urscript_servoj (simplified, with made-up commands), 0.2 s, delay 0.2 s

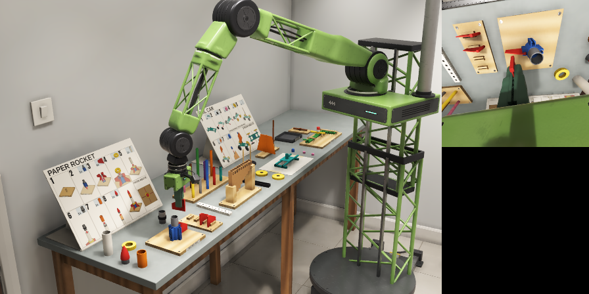R joints 2 66 87 0 27 57, 958 -29 108, 0 0 -100, 86 51 0, 1. Torso joints 878. Base. Camera 1743 1394 874, -53 -78 -32, -82 57 -3
servoj([0.0331, 1.1487, 1.5226, 0.0040, 0.4682, 0.9994])
rq_move(253)
set_torso([0.878])
set_base([0.000, 0.000, 0.0000])

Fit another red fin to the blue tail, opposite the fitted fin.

servoj([0.0160, 1.1570, 1.4479, 0.0008, 0.5373, 0.4724])
rq_move(255)
set_base([0.000, 0.000, 0.0001])
